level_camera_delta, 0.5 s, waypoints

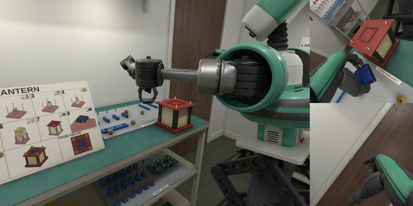R 400 86 1274, -40 76 51, -47 -65 60, 72, tips 16 -12 123, 15 106 123, 6 44 74, -10 40 66, -21 39 59. L -31 277 937, 0 100 1, -97 0 -24, 49, tips 15 -14 124, 24 -77 125, 6 -77 125, -10 -42 56, -22 -42 51. Base. Camera 416, 1 30 95, 100 -4 0

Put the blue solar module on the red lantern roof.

R500500500500500500499t500500500m500500500l500500500 L583454475499471499486t502478497i499511498m500511497r500501501l501501501
